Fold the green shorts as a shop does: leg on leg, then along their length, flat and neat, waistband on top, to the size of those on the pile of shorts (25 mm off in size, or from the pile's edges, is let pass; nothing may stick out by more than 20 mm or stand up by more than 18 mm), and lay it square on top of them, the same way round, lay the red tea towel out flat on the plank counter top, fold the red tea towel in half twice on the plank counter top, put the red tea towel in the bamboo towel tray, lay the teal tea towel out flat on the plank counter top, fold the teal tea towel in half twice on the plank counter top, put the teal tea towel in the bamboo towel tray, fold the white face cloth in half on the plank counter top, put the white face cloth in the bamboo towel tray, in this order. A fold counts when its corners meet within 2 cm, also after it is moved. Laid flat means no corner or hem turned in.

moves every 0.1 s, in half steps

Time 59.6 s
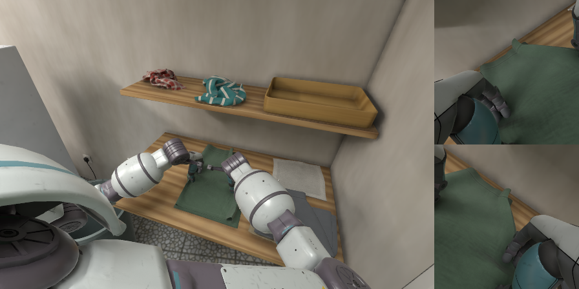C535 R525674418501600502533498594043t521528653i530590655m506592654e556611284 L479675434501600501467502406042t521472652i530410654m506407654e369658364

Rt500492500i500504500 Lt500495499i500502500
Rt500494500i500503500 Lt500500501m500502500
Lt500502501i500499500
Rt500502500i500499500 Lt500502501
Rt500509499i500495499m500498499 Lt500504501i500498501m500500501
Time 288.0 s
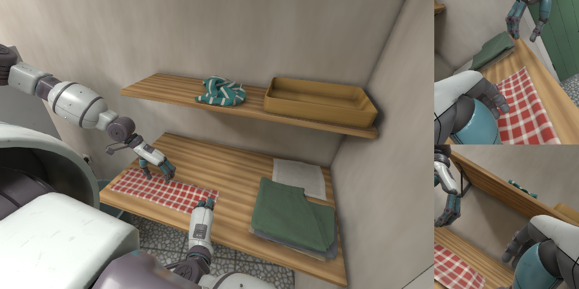C535 R493653359512571570512429570043t521526653i530590655m506590654e558572239 L441658412505600501403505524068t521486653i530398655m505398655e317545426

L527510505499516509500
L520506504500512506500
hold
L503500501
hold
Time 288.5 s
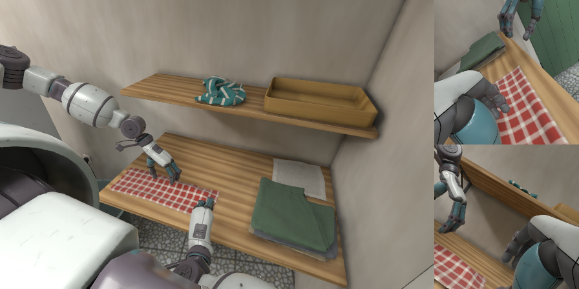C535 R493653359512571570512429570043t521526653i530590655m506590654e558572239 L445660413500600500406500533068t521486653i530398655m505398655e323548427

L500500500
hold
L500506500
L500510500
L498516501e504508501
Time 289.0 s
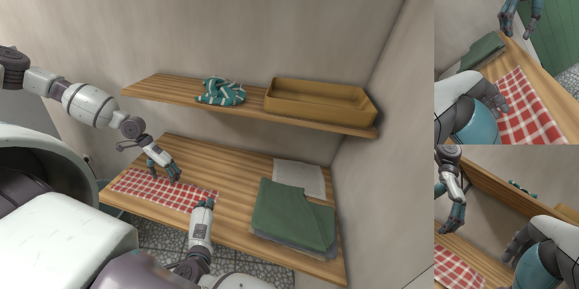C535 R493653359512571570512429570043t521526653i530590655m506590654e558572239 L445661413501600500406500533068t521486653i530398655m505398655e323549427

L498522501e506510500
L497528499e506514500
L497530499e506518500
L497530499e507520502
L500530500e507520502
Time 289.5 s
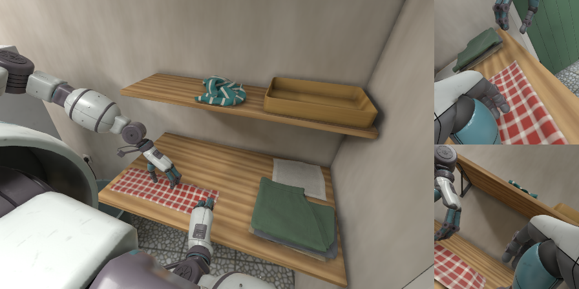C535 R493653359512571570512429570043t521526653i530590655m506590654e557572239 L445667413500600500405500533068t521486653i530398655m505398655e324553428

L500532500e506520500
L501528502500500500500e508518499
L500526500e506516500
L499526498e506518500
L500518500e504512501
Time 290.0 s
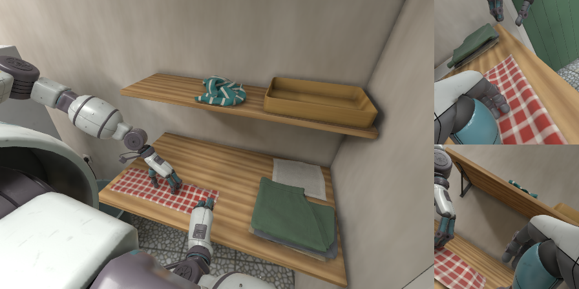C535 R493653359512571570512429570043t521526653i530590655m506590654e557572239 L444675413500600500406500533068t521486653i530398655m505398655e326558428

L501512502e504508499
Le502506499
L498506501m501499500
hold
hold
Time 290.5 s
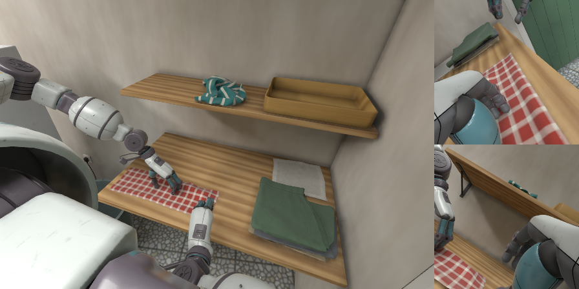C535 R493653359512571570512429570043t521526653i530590655m506590654e557572239 L445676413500600500405500533069t521487653i530398655m506398654e326558428

hold
Lt500498500i500502500m500501500
Lt500496500
L498508501t500491500i500505500m500503500
Lt501487499i500507499m500504500
Lt501487499i500507499m500504500
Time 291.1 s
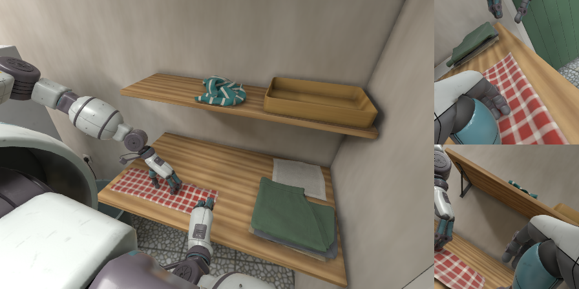C535 R493652359512571570511429570043t521526653i530590655m506590654e557572239 L444676413500600500405500533057t521480653i530404654m506400654e327558428

Lt501489499i500506500m500505500
Lt501492500i500505500m500506500
Lt500495500
Lt500497500m500504500
Lt500498500m500503500
Lt500498500i500502500
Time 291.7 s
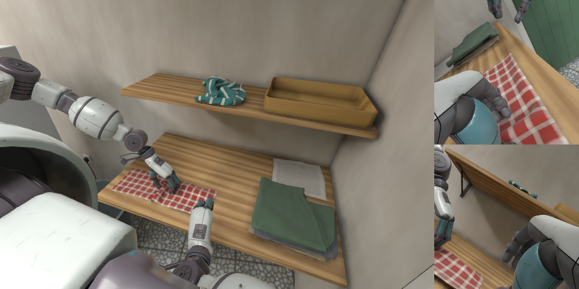C535 R493652359512571570511429570043t521526653i530590655m506590654e557572239 L444676413500600500405500533044t521473653i530410654m506407654e327558428

L500508500m500502500
Lt500496500i500502500m500502500
L500508500t501492499i500504500m500504500
Lt501490499i500505500m500504500
Lt501490499i500505500m500504500
Lt501492499i500505499m500504500
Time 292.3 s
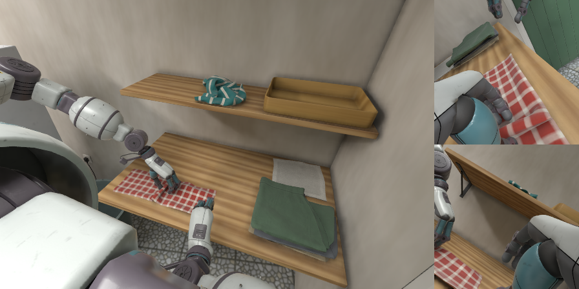C535 R493653359512571570512429570043t521526653i530590655m506590654e557572239 L445676413500600500406500533030t522465652i530416654m506413653e327558428

Lt501493499i500505499m500504500
Li500505499m500504500
Lt500495499m500503500
Li500503500m500503500
Lt500496499i500503500m500503500
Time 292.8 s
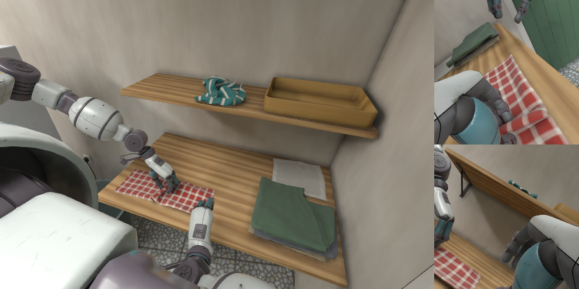C535 R493652359512571570511429570043t521526653i530590655m506590654e557572239 L445676413501600500406500533019t522459651i530421653m506418653e326559427

hold
Lt500496500i500503500m500503500
hold
Lt500497500i500503499m500503500
Lt500496499i500504499m500503500
